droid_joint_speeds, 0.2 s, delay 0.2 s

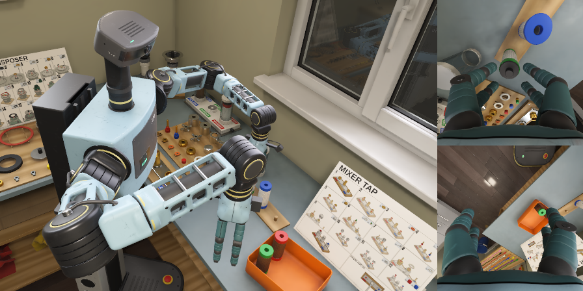R joints 147 59 -123 110 -59 99 135, 401 -267 402, 0 0 -100, 0 100 0, 112, tips 19 -66 131, 19 66 131, -19 66 131, -19 -66 131. L joints 67 63 -75 112 79 -89 122, 437 263 153, 0 0 -100, -27 -96 0, 41, tips 18 28 131, 19 -29 131, -19 -28 131, -19 28 131. Torso joints 719. Base. Camera 412 -782 1061, -9 77 -63, 98 17 8

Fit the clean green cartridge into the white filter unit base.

[0.00, 0.00, 0.00, 0.00, 0.00, 0.00, 0.00, 0.00, 0.000, 0.000, 0.000, 0.000, 0.000, 0.000, 0.000, 0.000, 0.000, 0.000, 0.000, 0.000, -0.09, -0.04, -0.05, -0.06, -0.09, 0.11, -0.01, 0.81, 0.000, -0.060, 0.000, 0.000, 0.059, -0.001, 0.000, 0.057, 0.001, 0.000, -0.058, 0.000, 0.000, 0.000, 0.000, 0.00]
